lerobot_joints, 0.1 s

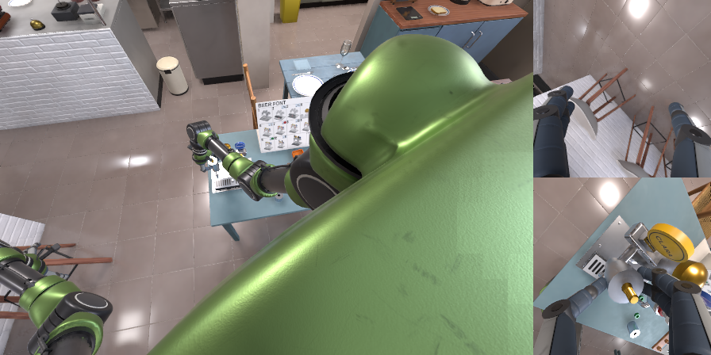R joints 3 26 62 23 -94 75, 621 -246 966, 6 -27 -96, 21 -94 28, 40, tips 0 -28 145, 12 29 146, -12 28 146. L joints 18 36 57 -13 -103 -16, 689 443 1044, 45 16 -88, -89 4 -45, 126, tips 0 75 145, 12 -74 147, -12 -74 147. Torso joints 831. Base. Head -48 63. Camera 79 -45 1816, 30 -34 -89, -74 -67 0
{"right_j1.pos": 3.3, "right_j2.pos": 26.0, "right_j3.pos": 61.9, "right_j4.pos": 22.9, "right_j5.pos": -94.2, "right_j6.pos": 74.8, "right_grip.pos": 32, "right_thumb_x.pos": 0.0, "right_thumb_y.pos": -28.4, "right_thumb_z.pos": 144.8, "right_index_x.pos": 11.5, "right_index_y.pos": 28.5, "right_index_z.pos": 146.4, "right_middle_x.pos": -11.5, "right_middle_y.pos": 28.4, "right_middle_z.pos": 146.3, "left_j1.pos": 17.8, "left_j2.pos": 36.1, "left_j3.pos": 57.3, "left_j4.pos": -12.6, "left_j5.pos": -103.1, "left_j6.pos": -16.2, "left_grip.pos": 100, "left_thumb_x.pos": 0.0, "left_thumb_y.pos": 75.2, "left_thumb_z.pos": 145.4, "left_index_x.pos": 11.5, "left_index_y.pos": -74.1, "left_index_z.pos": 146.5, "left_middle_x.pos": -11.5, "left_middle_y.pos": -74.1, "left_middle_z.pos": 146.5, "t1.pos": 830.7, "forward.pos": 0.0, "left.pos": 0.0, "turn_left.pos": 0.0, "pan.pos": -47.8, "tilt.pos": 63.0}

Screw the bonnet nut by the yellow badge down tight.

{"right_j1.pos": 3.6, "right_j2.pos": 25.2, "right_j3.pos": 63.3, "right_j4.pos": 22.8, "right_j5.pos": -80.9, "right_j6.pos": 105.8, "right_grip.pos": 20, "right_thumb_x.pos": 0.0, "right_thumb_y.pos": -12.6, "right_thumb_z.pos": 140.0, "right_index_x.pos": 11.5, "right_index_y.pos": 15.8, "right_index_z.pos": 142.5, "right_middle_x.pos": -11.5, "right_middle_y.pos": 15.0, "right_middle_z.pos": 142.7, "left_j1.pos": 17.8, "left_j2.pos": 35.9, "left_j3.pos": 57.6, "left_j4.pos": -12.6, "left_j5.pos": -103.3, "left_j6.pos": -16.3, "left_grip.pos": 100, "left_thumb_x.pos": 0.0, "left_thumb_y.pos": 75.2, "left_thumb_z.pos": 145.4, "left_index_x.pos": 11.5, "left_index_y.pos": -74.1, "left_index_z.pos": 146.5, "left_middle_x.pos": -11.5, "left_middle_y.pos": -74.1, "left_middle_z.pos": 146.5, "t1.pos": 830.8, "forward.pos": -0.1, "left.pos": 0.0, "turn_left.pos": 0.0, "pan.pos": -47.8, "tilt.pos": 63.0}
